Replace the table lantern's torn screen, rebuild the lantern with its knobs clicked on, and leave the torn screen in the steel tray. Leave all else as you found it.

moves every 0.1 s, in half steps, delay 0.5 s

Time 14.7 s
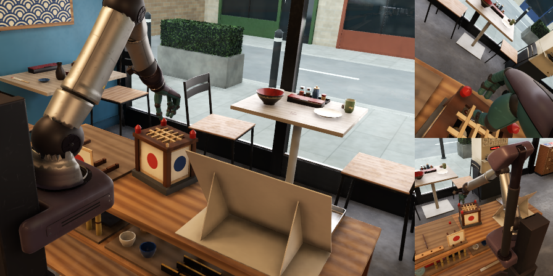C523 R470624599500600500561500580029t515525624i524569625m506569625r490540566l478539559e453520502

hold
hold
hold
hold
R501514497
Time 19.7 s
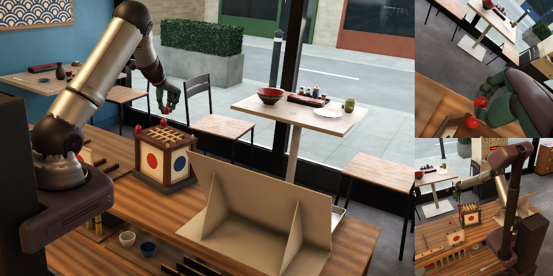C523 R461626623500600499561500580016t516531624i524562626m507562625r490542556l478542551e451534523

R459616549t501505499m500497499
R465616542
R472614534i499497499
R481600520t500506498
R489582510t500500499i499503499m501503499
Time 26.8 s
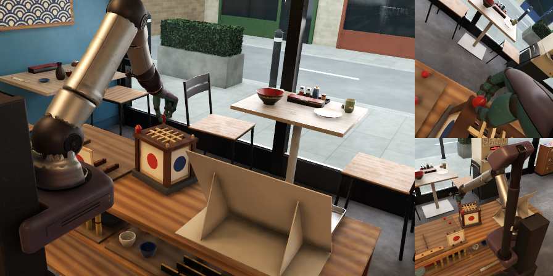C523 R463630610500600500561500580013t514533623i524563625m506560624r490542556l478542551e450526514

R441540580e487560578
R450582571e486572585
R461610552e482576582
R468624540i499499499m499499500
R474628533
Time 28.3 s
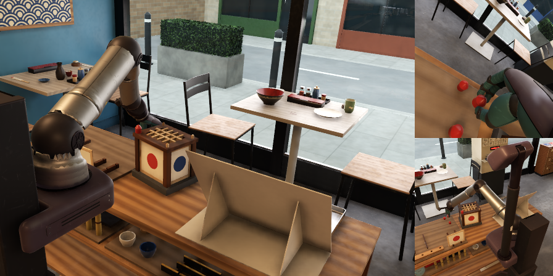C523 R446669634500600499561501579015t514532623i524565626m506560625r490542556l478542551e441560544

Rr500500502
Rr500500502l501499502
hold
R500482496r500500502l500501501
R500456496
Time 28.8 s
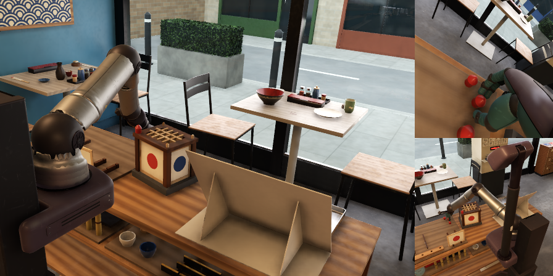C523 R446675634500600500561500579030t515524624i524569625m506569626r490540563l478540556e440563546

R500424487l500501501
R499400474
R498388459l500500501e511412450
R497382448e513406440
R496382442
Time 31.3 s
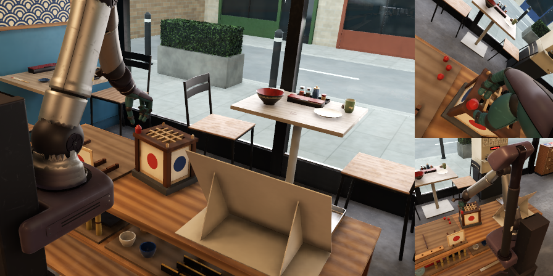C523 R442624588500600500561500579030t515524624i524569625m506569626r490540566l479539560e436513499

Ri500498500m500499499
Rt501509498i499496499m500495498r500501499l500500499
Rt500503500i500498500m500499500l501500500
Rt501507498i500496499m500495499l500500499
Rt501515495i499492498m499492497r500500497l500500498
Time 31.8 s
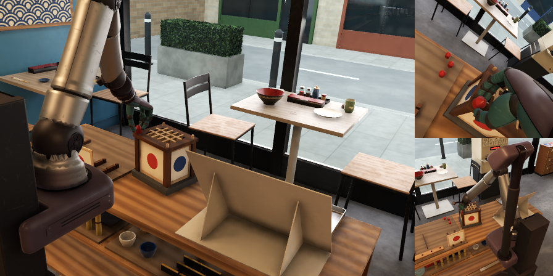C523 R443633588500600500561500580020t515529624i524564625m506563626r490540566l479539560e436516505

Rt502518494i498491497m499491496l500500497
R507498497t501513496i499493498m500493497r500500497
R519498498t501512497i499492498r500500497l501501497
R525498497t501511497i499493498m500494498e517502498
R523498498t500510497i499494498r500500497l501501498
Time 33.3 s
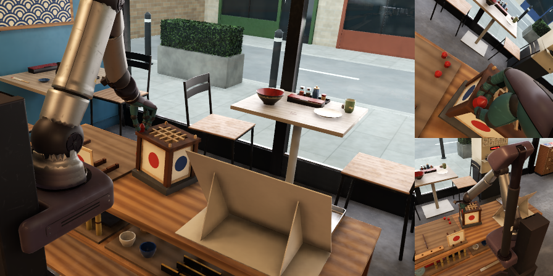C523 R445631588500600500561500579015t515531624i524562625m506560625r490541558l479541552e438515504

Rt500504499m500498499r500500501l501499501
Rt500505499
R499494498t500504499
R495474504t500502500i500499500m500499500r500500499l500501499
R489454519t500499500i500501500m500501500
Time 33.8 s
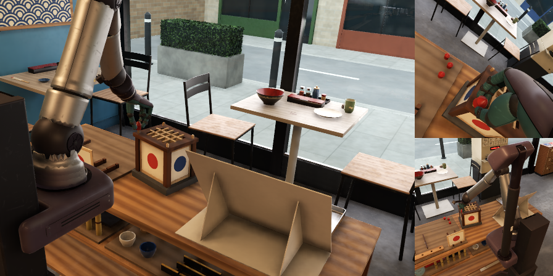C523 R443630588500600500561500579015t515532624i524562625m506560625r490542557l478542552e437515503

R472460552
R454488580
R449538587
R456580575
R468610553e493570601
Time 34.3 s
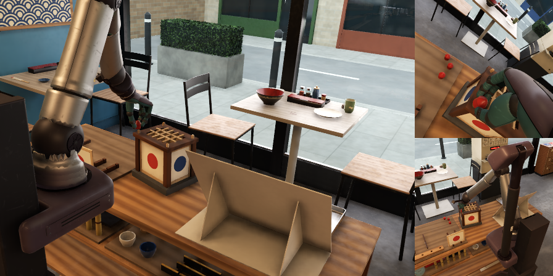C523 R441625590500600500561500579017t514530625i524563625m506561625r490542557l478542552e436514502

R478624537e491576596
R483630528t501501500e488580590
R485632525
R487632520
R489628514
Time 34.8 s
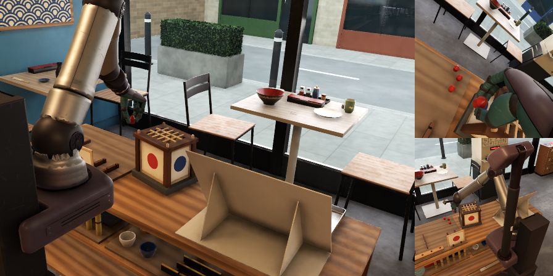C523 R433635605500600499561501580017t514530624i524563625m506562625r490542557l478542552e436524518

R495612507
R496588502t500495499i500506500m500507500l500500501
R501556497t500493499i499508500m500508500r500498503l500499501
R501530497t500494500i499506500r500499506l501497503
R501512497t500498500i500501500l500499503
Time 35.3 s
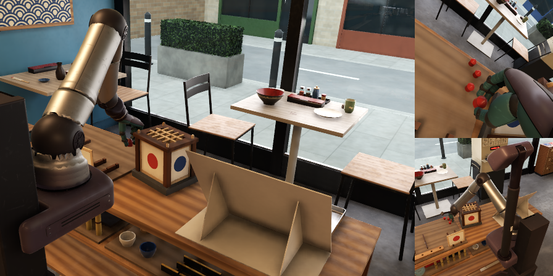C523 R430663611500600499561500580017t515530624i524563625m506562625r490542557l478542552e433541536

Rt500500501r500500504l500499502
Ri500499500l500500502
Rr500500502
Rr500500502l501500502
hold
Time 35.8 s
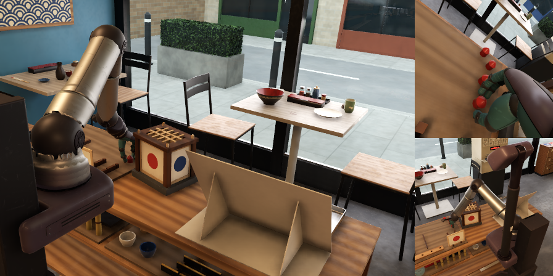C523 R430675612500600500561500579031t515524624i524570625m506569625r490541562l478540555e431549542

R501480497l500500502
R501452497l500500502e511470481
R505416496t500495500i500505500m500504500e516446464
R512390492500502500500e519430448
R520372490500504500500e520422437
R528366489500506500500i500501500e521422430
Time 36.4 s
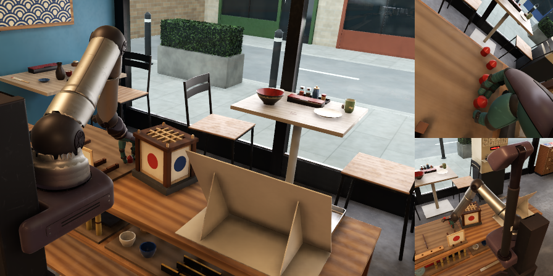C523 R430674612500600500561500580030t515524625i524569625m506569625r490540566l478539558e431549541

R538366486e524426426
R547370482502506499500e525432423
R562382477
R584404471502506499500
R607432464499506498500
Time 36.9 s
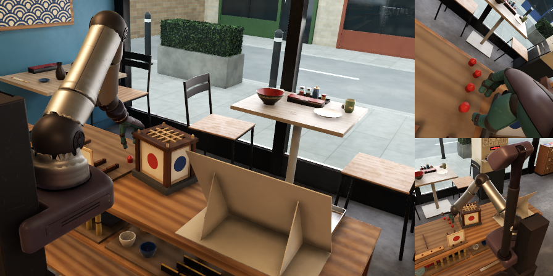C523 R432653611500600500562500578039t515520625i524574625m506573625r490540566l478539559e434535531

R622462458499506498500
R629482455
R633494453502506499500e546494462
R621500457
R604504463502504499500
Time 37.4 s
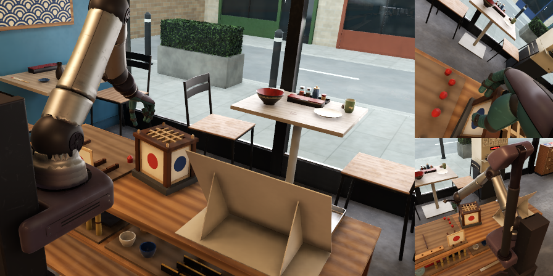C523 R447631606501600501565498576039t515520625i524574625m506573625r490540566l478539559e440523515

R572504474
R540502485
hold
hold
R501498497
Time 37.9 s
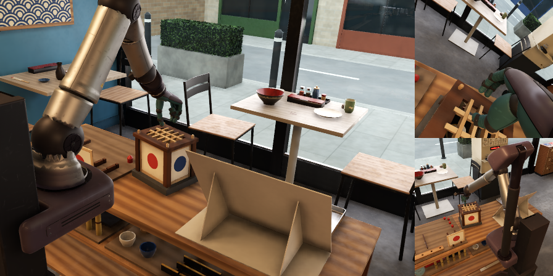C523 R473629598502600502568498574039t515520625i524574625m506573625r490540566l478539559e448521507

hold
R501500497
R500514500
R500528500
R500540500
R499542498t500506500i500495500m500495500
R501534497
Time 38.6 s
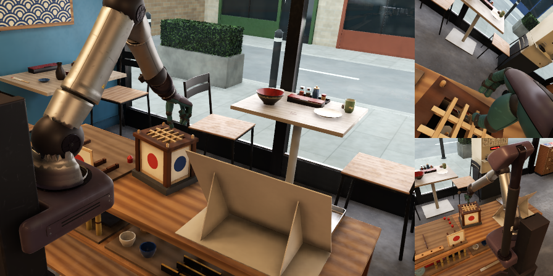C523 R478629596502600502568497573039t515520625i524574625m506573625r490540566l478539559e450521506

R499520498t500506500m500495500
Rt500501500i500495500m500501500
Rt501513497i499495499m500494498r500500499l501500499
Rt502526492i499489497m499488496r500500497l500500498
Rt504536486i498484495m499483494l501500497
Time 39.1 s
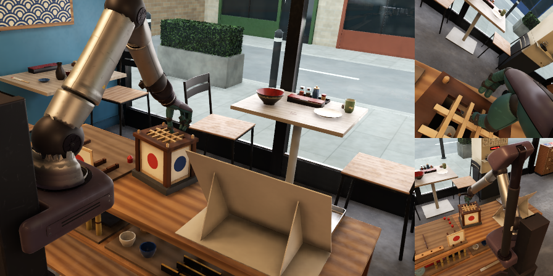C523 R478636597502600502568498573032t515523625i524570625m506570625r490540566l478539559e450524511

Ri498483495r500500497
Ri498482494m499483493r500500497l501501498
Rl500500498
Rr500500497l500500498
R501488497
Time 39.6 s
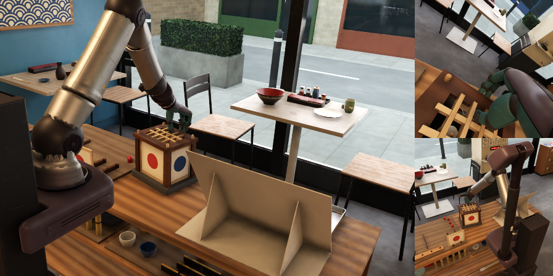C523 R478638597502600502568497573027t515527624i524569625m506569625r490540562l479540556e450524511

R501466497r500501497l500501498
R493444503
R480428514
R456436533500498500500t504535486i498483495r500501498l500501498
R428460557500496500500e493508517
R405484575498494501500
R397496586498494501500m500484494r499501499
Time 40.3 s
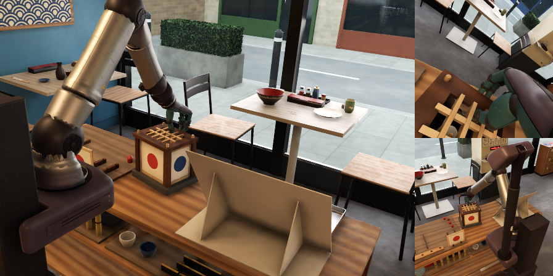C523 R478635597502600502568497573027t515526624i524568625m506568625r490541558l479540553e449523509

R393500587501494502500
R391500586501494502500
R393500586500494500500
R393502586500492500500e468550571
R396514584e466560572
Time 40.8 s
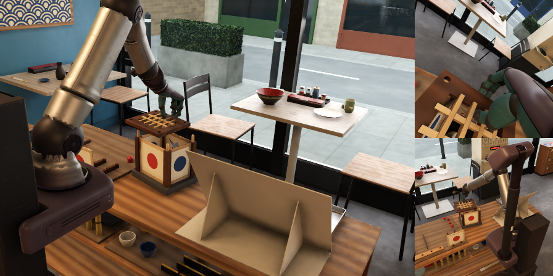C523 R465626607502600502566497575027t515526625i524568625m506568625r490542556l478542551e447524513

R401534579501492502500e463568576
R407558574e457578576
R417580567500492500500e456586575
R423592562502494499500e454594571
R426600558502494499500
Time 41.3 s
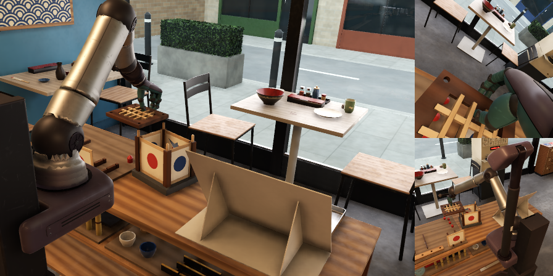C523 R443627626502600501563498578027t515526625i524568625m507568625r490542556l478542551e440533527

R428600557503494501500
R430602556501492502500
R438604550
R452608539
R469604524502496499500
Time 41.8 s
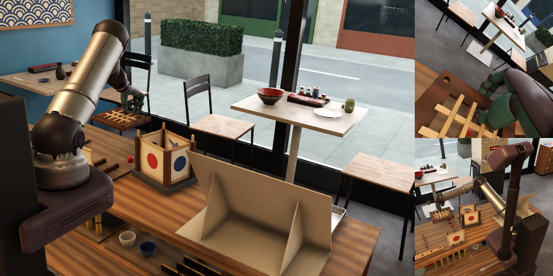C523 R424641642502600501559498581027t515526625i524568625m507568625r490542556l478542551e430551542

R485592510
R496570502t502519495i499491498m500492498
R501542497t501500500i500499500m500499500
R501520497t500498500i500502500m500502500
Rt500497500i500504500m500504500
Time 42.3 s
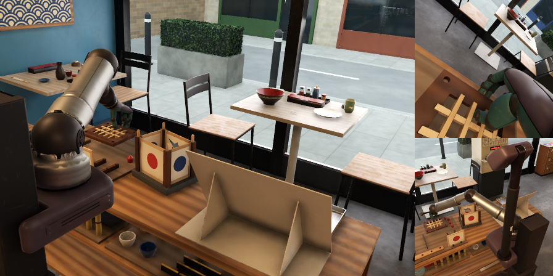C523 R411664653501600501556498583027t515526625i524568625m507568625r490542556l478542551e420575552

Rt500493500i500507500m500507500r500499502l500499501
Rt500494499m500505500r500498506l501497503
Ri500501500m500501500r500499505l500499504
Rl500499503
R502494495r500500502l500501504
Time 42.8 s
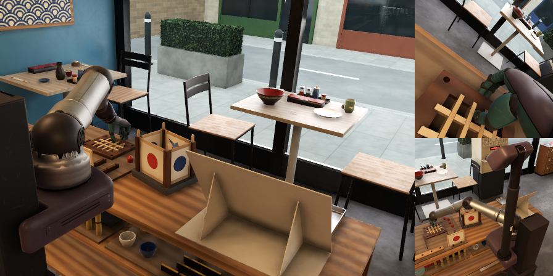C523 R410676654502600502555497584032t515523625i524570625m507570625r490542556l478542551e418582553

R505468493r500500502e514480497
R514438487500502500500t500504501i500495500m500495500r500499505l501499504
R534414470502504499500t500511501
R557408448502504499500i500495500m500495500
R577408434502506499500t500505500i500495500m500495500
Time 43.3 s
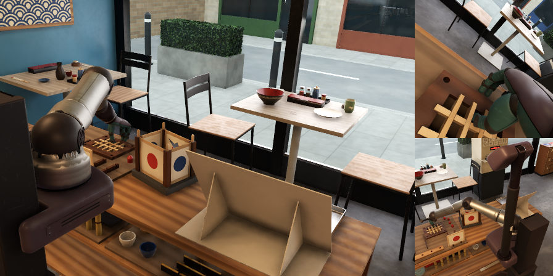C523 R410676654502600502555497584040t515519624i524574625m507574625r490541561l478540555e418582553

R584410426502506499500t500503500i500495500m500495500
R588412424502506499500t500508498i499497499m499497499r500501499l500500499e555392444
R588414424500506500500t500501500i499500500m499500500r500501500l500501500
R588414424500506500500i500500501m500500501
R588414424500508500500i500500501m500500501
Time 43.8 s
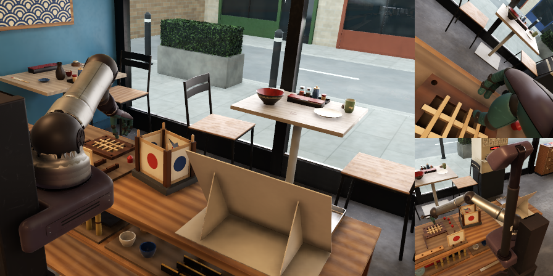C523 R416663649502600503556496583026t515528625i524568625m507568625r490540566l479539560e425564549

R587416422501508497500l501500500
R590420421501506497500
R594432419501506497500r500499500e536432423
R600446413502506499500
R604464412502506499500
